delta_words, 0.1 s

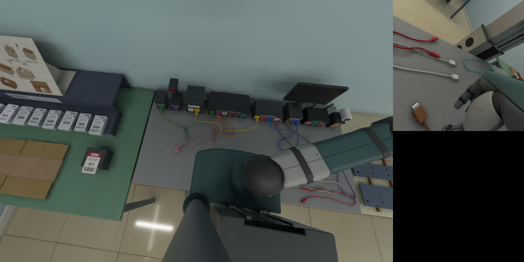R 650 823 165, -8 97 21, -84 5 -54, 19, tips 15 23 124, 15 71 126, 6 43 74. Base. Head 9 69. Camera 903, 0 93 36, 100 0 0

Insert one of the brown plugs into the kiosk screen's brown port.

R right 13 down 15 near 7 tipnear 4 cw 6 close 1t500500500i499500499m500500500 B500500500
